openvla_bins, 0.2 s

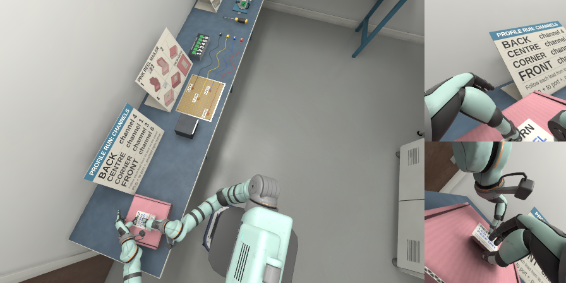R -316 410 1009, -42 21 88, -87 -36 -33, 22, tips 13 22 105, 18 56 106, 3 57 106. L -432 373 1018, -1 -36 93, 85 49 20, 57, tips 15 8 102, 13 -87 105, 5 -37 63. Base. Camera 1175, 0 -34 -94

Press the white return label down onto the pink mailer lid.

136 130 126 128 128 128 70 128 128 128 128 128 128 128 128 128 128 128 128 128 128 128 175 129 128 128 128 128 128 128 128 128 128 128 128
